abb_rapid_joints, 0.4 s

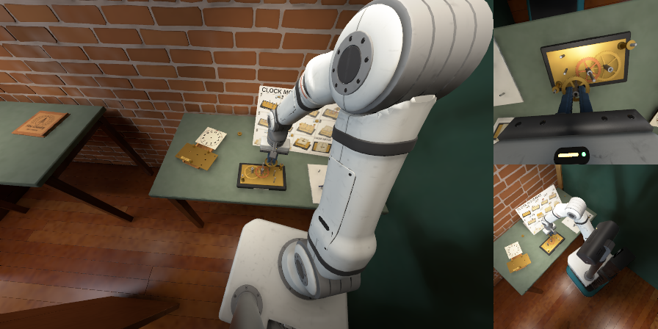R joints -26 19 127 0 34 19, 426 176 116, -1 0 -100, -12 99 0, 12. Torso joints 469. Base. Camera -8 169 708, 53 15 -83, 27 -96 0
MoveAbsJ [-25.6,19.3,126.5,0.0,34.5,18.6], vmax, fine, tool0;
g_MoveTo 11.6;
Set_torso [469.0];
Set_base [0.0,0.0,0.0];

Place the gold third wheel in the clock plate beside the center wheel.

MoveAbsJ [-25.6,20.1,126.7,0.0,33.5,18.6], vmax, fine, tool0;
g_MoveTo 0.0;
Set_base [0.1,0.0,0.0];
